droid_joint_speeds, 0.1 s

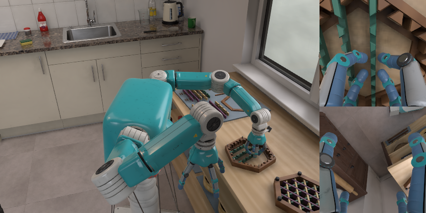R joints 167 108 -126 111 120 -115 -1, 303 -445 344, 0 0 -100, 83 56 0, 126, tips 0 -73 123, 72 0 123, 0 72 123, -72 0 123. L joints 95 28 -91 65 -81 76 53, 560 87 25, 1 1 -100, 100 -3 1, 26, tips 0 20 123, 20 0 123, 0 -20 123, -20 0 123. Torso joints 318. Base. Camera 293 -1094 974, -14 85 -51, 99 15 -3

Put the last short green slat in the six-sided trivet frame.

[-0.01, -0.02, 0.00, 0.00, 0.00, 0.01, 0.00, 0.00, 0.000, 0.000, 0.000, 0.000, 0.000, 0.000, 0.000, 0.000, 0.000, 0.000, 0.000, 0.000, 0.15, 0.24, 0.07, 0.24, 0.10, 0.16, 0.11, 0.79, 0.000, 0.000, 0.000, 0.000, 0.000, 0.000, 0.000, 0.000, 0.000, 0.000, 0.000, 0.000, 0.000, 0.000, 0.000, 0.00]
